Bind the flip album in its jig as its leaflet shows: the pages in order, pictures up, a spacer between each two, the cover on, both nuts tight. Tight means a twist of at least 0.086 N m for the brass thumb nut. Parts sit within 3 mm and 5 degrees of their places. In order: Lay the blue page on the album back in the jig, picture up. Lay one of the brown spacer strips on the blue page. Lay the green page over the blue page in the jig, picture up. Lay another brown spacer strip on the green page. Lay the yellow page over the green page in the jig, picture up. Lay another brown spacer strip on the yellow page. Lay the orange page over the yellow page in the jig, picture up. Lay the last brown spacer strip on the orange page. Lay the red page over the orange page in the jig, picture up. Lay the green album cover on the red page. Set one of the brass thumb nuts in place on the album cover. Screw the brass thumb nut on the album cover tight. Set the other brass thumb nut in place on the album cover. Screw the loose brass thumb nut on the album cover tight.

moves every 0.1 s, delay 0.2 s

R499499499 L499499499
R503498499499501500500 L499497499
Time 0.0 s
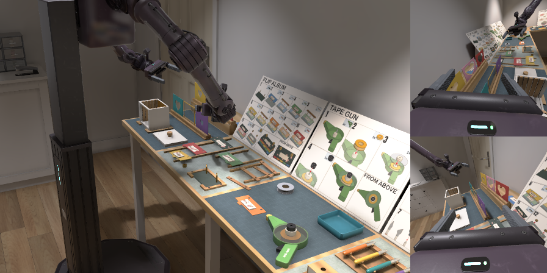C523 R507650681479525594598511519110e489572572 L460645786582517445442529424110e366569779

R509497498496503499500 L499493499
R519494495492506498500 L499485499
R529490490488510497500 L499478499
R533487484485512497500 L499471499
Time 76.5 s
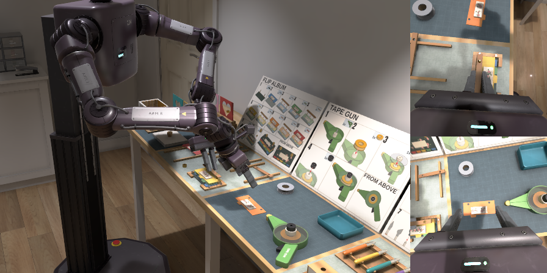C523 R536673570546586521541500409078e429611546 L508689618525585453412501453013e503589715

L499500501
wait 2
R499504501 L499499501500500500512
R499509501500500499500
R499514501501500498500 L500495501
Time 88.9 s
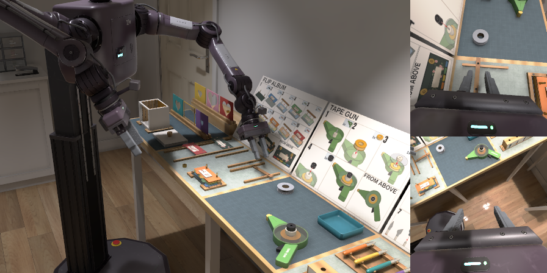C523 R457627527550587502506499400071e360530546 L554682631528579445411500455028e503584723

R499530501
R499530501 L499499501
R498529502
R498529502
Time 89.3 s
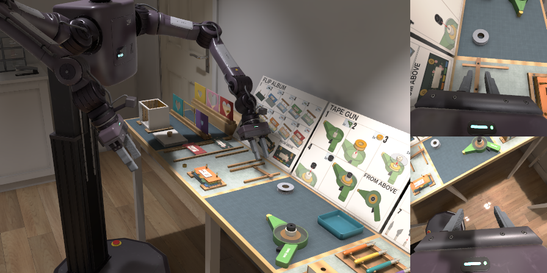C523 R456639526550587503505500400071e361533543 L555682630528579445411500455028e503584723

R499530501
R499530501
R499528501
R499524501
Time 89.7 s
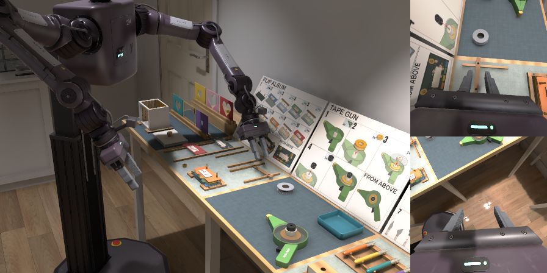C523 R456653526550587503505500400071e366540536 L555682631528579445411500454028e503584723

R500517502
R499510502
R499504501
hold
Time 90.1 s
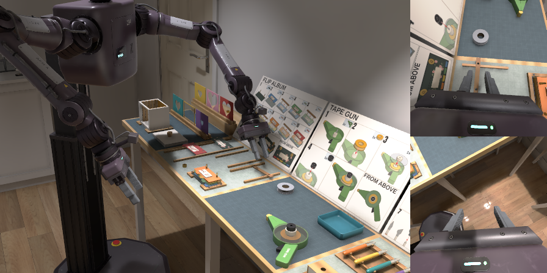C523 R456663526550587503505500400071e369546532 L555682630528579445411500455028e503584723

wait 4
R500498502
hold
L500499502
hold
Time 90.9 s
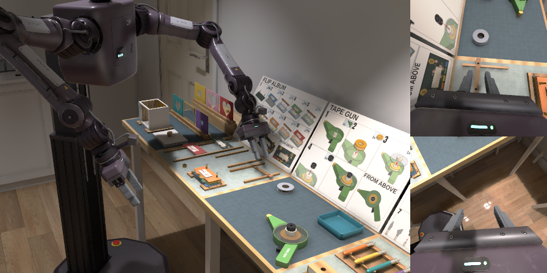C523 R456663526550587502505500400071e370547532 L555682630528579445411500455028e503584723

hold
L500503500
L500507499
L501513498500501500500
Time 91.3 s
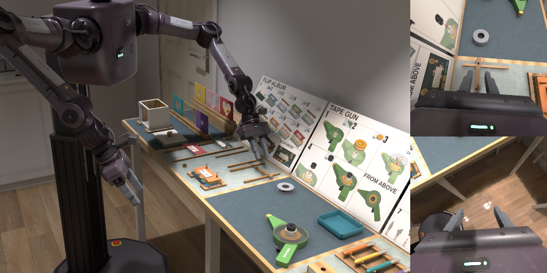C523 R456663526550587502505500400071e370547532 L555682631528579445411500455028e503584723

L503518497
L502518497
L501516498
L500512500
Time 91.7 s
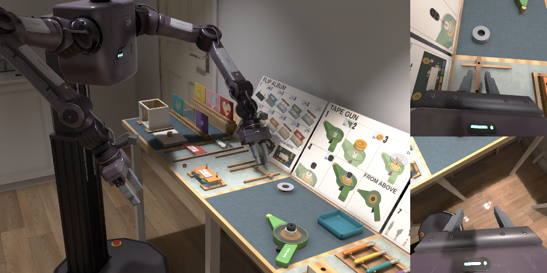C523 R456663526550587502505500400071e370547532 L556687629527579445411500455028e503588719

L499508501
L500504502
L499502502
L499501501
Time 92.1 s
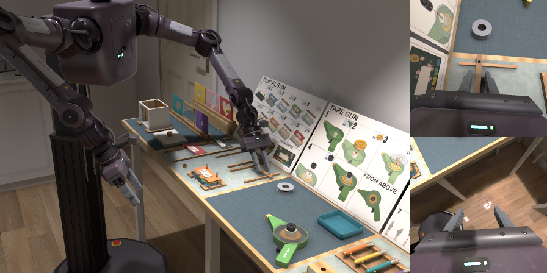C523 R456663526550587502505500400071e370547532 L556693628527579445411500455028e502591716

hold
hold
L499499501500500500483
hold
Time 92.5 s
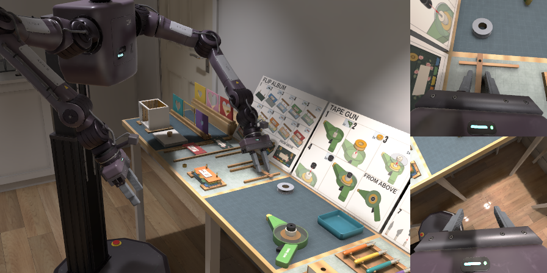C523 R456663526550587502505500400071e370547532 L556694629527579445411500455028e502592715

hold
hold
hold
hold
hold
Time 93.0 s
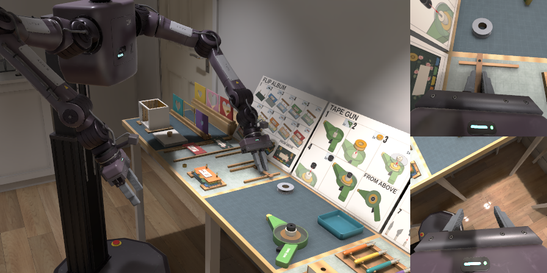C523 R456663526550587502505500400071e370547532 L556694629527579445411500455014e502592715

L499497501500500500497
L499495501
L500490502e503492500
L499484502
L500480501
L500479501
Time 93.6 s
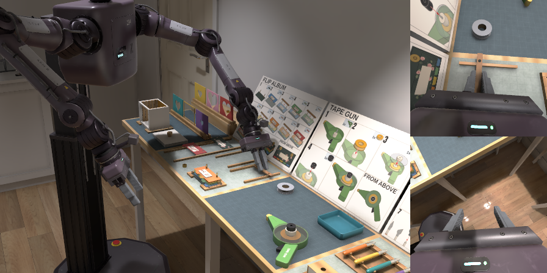C523 R456663526550587502505500400071e370547532 L556692628527579445411500455013e503590716

L499483501
L499489501
L499495501
hold
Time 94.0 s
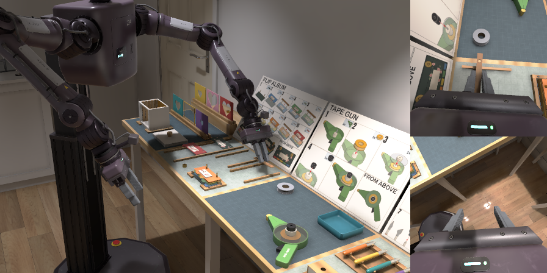C523 R456663526550587502505500400071e370547532 L556684629527579445411500455013e504585719

hold
L495495500
L489491498
L479488496
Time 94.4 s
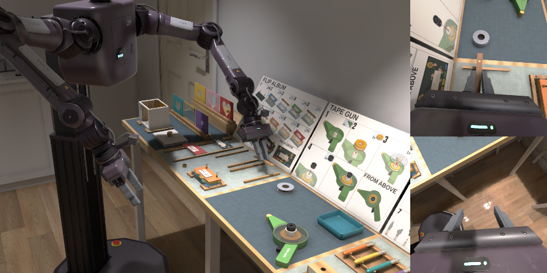C523 R456663526550587502505500400071e370547532 L556683629527579445411500455013e504584720

L469488494501500500500
L460490492502500501500
L453495490
L450499489502500501500
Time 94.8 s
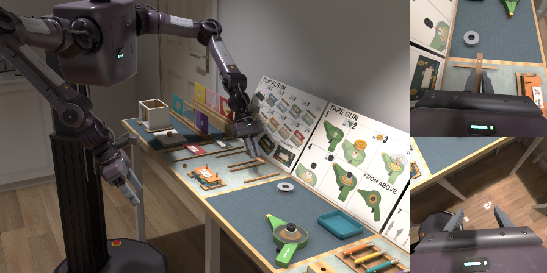C523 R456663526550587502505500400071e370547532 L545678626527580446411500455013e504582723

L449501489503499501500
L449501488502499502500e502503488
L450502489502500502500
L458505491502500501500
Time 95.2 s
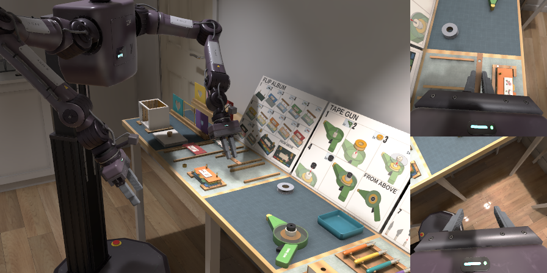C523 R456663526550587502505500400071e370547532 L523678621526582449411500454013e504582723

L467509494502500501500
R499499502 L479510497
L489509499
L496506500
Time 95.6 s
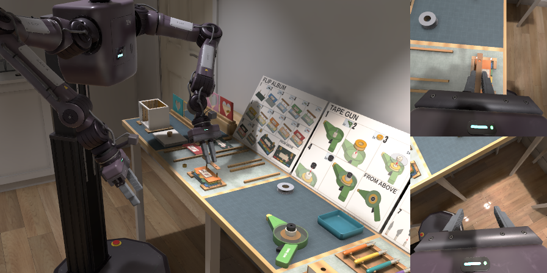C523 R456663526550587503505500400071e370547532 L507681617525584452411500454013e504585717

L499503501
hold
hold
hold
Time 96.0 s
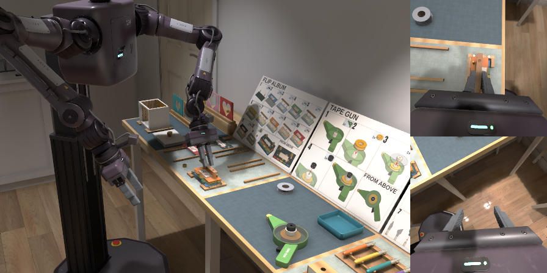C523 R456663526550587502505500400071e370547532 L505683616525584452411500454013e504587716

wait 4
L501500502
L503500503
L505501504501500500500
L507501505501499500500
L506501504
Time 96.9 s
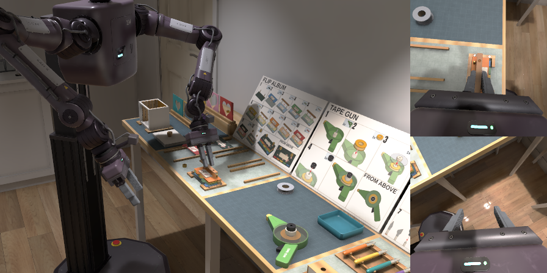C523 R456663526550587502505500400071e370547532 L506683617525584452411500454013e504587716

L504502503
L501504502
L500506502
L499507501
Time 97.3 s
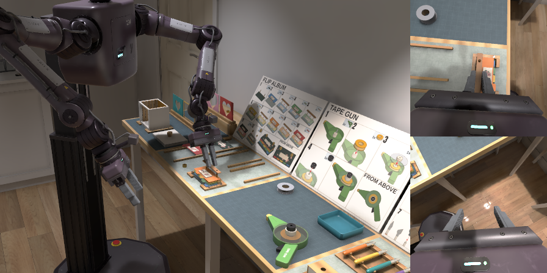C523 R456663526550587502505500400071e370547532 L508684618525585453411500453013e504587717

L499507501
L500505501
L500502501
hold
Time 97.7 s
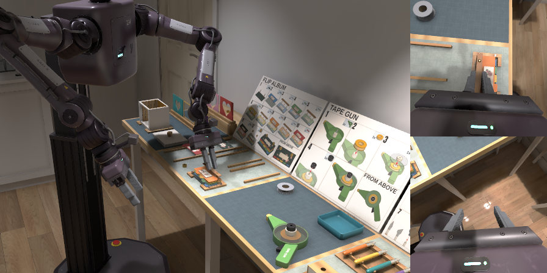C523 R456663526550587502505500400071e370547532 L508688618525585453411500453013e503589716

hold
L499500501500500500512
hold
hold
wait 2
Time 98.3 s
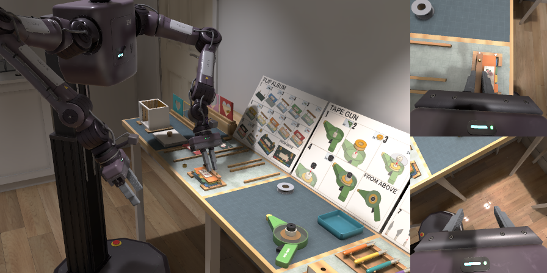C523 R456663526550587502505500400071e370547532 L508689618525585453411500454013e503589716

hold
L500498501
L500495502
L499491502
L498485506
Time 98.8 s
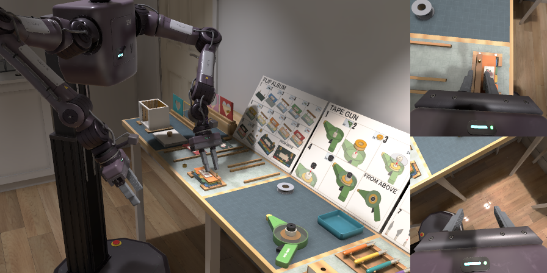C523 R456663526550587502505500400071e370547532 L508688618525585453411500454025e503589716

L496480513500500500540
L493481524501500500540
L490485535501499500540
L487491544501499501537e492486535
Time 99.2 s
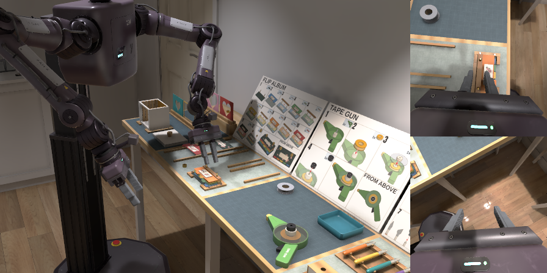C523 R456663526550587503505500400071e370547532 L508682621525585453411500454025e503586720

L486496549
L485499550501499501500
L485500550502499501500
L485500550e470496544
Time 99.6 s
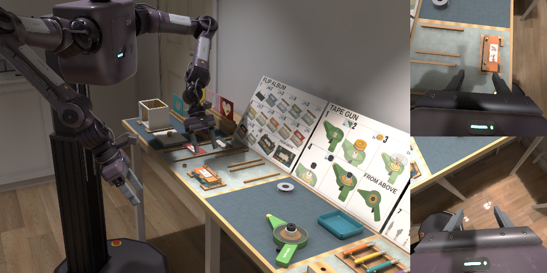C523 R456663526550587502505500400071e370547532 L502678641525586455412500452065e499580736

L485500550501499501500e462498547
L484500550502499502500e457497546
L485500549e454494539
L487503544501499501500e459492530
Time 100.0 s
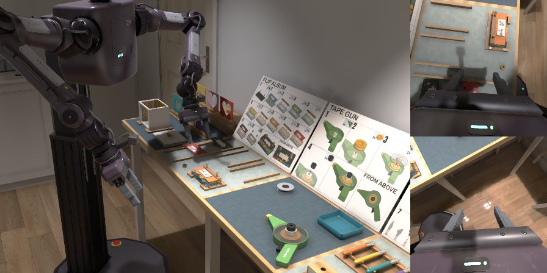C523 R456663526550587502505500400071e370547532 L495678663524587457413500451068e486578757

L490504535501499500500e467493521
L494506523501500500500e479497512
L497507512
L499506506
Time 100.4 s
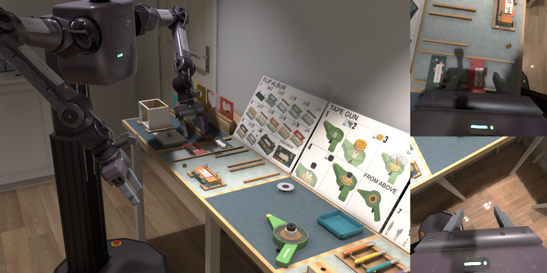C523 R456663526550587502505500400071e370548532 L490679681524588459413500450068e467575772

L499504502
hold
hold
hold
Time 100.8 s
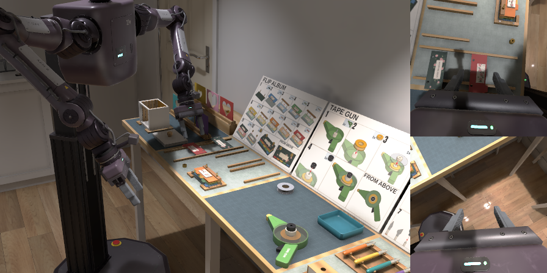C523 R456663526550587502505500400071e370548532 L490682683523588460413500451068e465575773

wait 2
L501503500
L501507498
L501513497
L502518496500499501500
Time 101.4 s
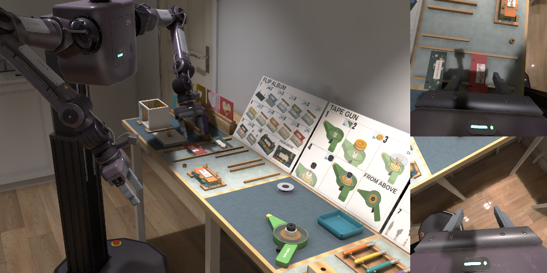C523 R456663526550587502505500400071e370548532 L490682683523588460413500450068e466575772

L502519497
L501516498500500500500
L499513500
L500508500
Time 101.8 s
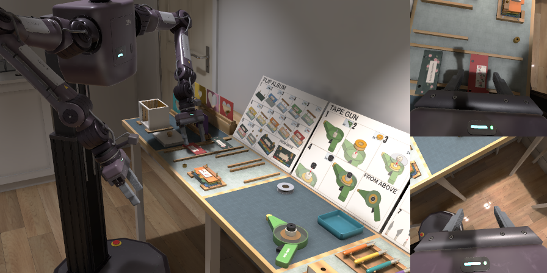C523 R456663526550587502505500400071e370548532 L491688681523589460413499450068e472579768

L499505500
hold
hold
L500500501500500500479
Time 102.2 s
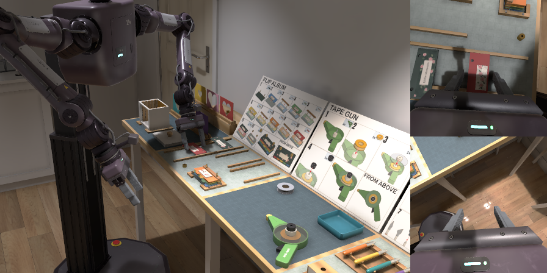C523 R456663526550587502505500400071e370547532 L491694680523589460413500450068e474581766

hold
hold
hold
hold
hold
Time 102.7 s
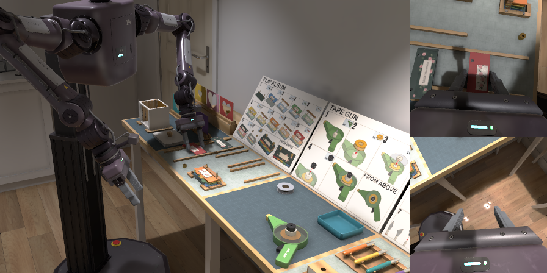C523 R456663526550587502505500400071e370547532 L491694680523589460413500450050e474582766

L499499501
L499498501
L499496501
L499490501
L500485501
L499481501
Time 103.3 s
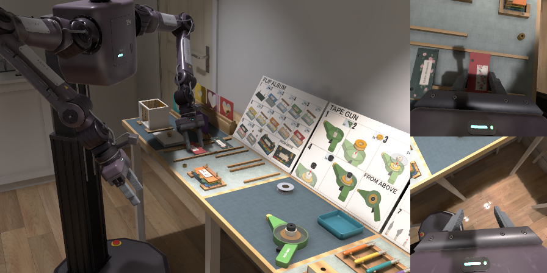C523 R456663526550587502505500400071e370547532 L491693680523589460413500450049e474581767

L499480501
L499484500
L500490500
L500495501
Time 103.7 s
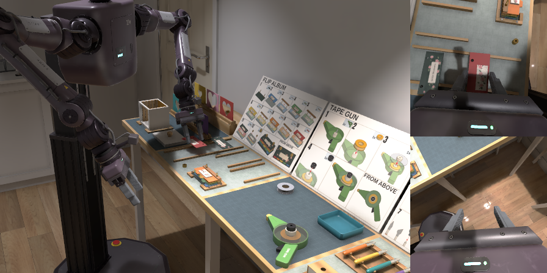C523 R456663526550587502505500400071e370547532 L491685681523589460413500450049e470577770

hold
hold
L500496496
L501493489
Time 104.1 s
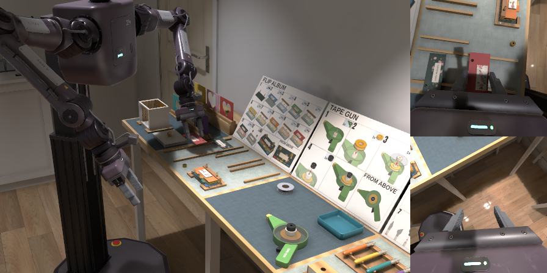C523 R456663526550587502505500400071e370548532 L491683680523589460413500450049e468576771

L503491477
L504491466
L506493457500501500500e539510468
L507496452
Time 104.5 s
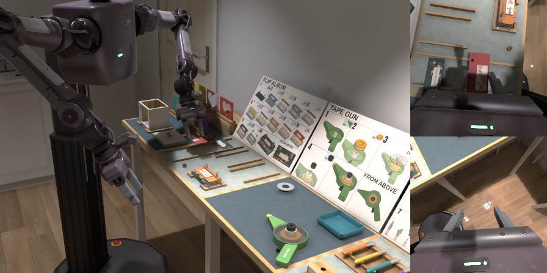C523 R456663526550587502505500400071e370548532 L492680675523589460413500450049e472578768

L507498450500501499500
L507499449500501499500
L506499449500501500500
L506499450500501500500
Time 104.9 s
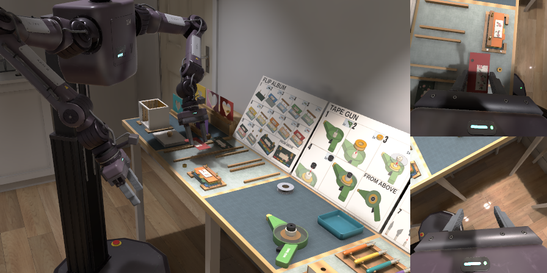C523 R456663526550587502505500400071e370547532 L496678654523589460413500451049e489583752

L507500450
L507500451500501500500e515507448
L506503457
L505506466
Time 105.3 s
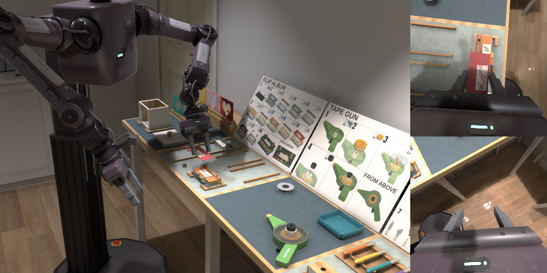C523 R456663526550587502505500400071e370547532 L499679631522589460412500452049e500589729

L502509479
L501510490499501499500
L500507498
L500503501
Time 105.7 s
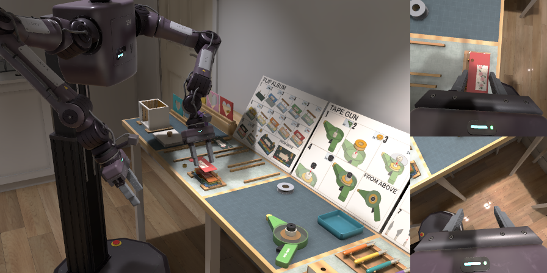C523 R456664526550587503505500400071e370547532 L501682615521589460412500453049e502592713

hold
hold
hold
L499499501
